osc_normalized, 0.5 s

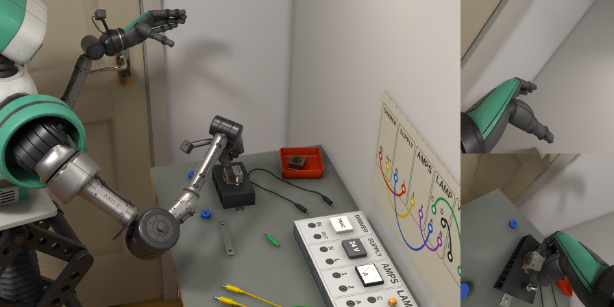R 525 -155 66, 20 -9 -97, 33 95 -2, 23, tips 16 20 124, 16 71 125, 6 45 63, -10 43 56, -22 41 51. L 522 112 362, 74 -67 -8, -66 -70 -27, 96, tips 15 12 123, 21 -106 124, 4 -106 125, -13 -107 122, -28 -104 102. Camera -300 -1540 1242, 42 70 -57, 86 -51 0

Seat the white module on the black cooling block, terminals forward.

[-0.003, -0.001, -0.044, 0.000, 0.000, 0.000, 0.84, 0.000, 0.000, 0.000, 0.000, 0.000, 0.000, 0.000, 0.000, 0.000, 0.000, 0.000, 0.000, 0.000, 0.000, 0.000, 0.000, 0.000, 0.000, 0.000, 0.000, 0.000, -1.00, 0.000, 0.000, 0.000, 0.000, 0.000, 0.000, 0.000, 0.000, 0.000, 0.000, 0.000, 0.000, 0.000, 0.000, 0.000]
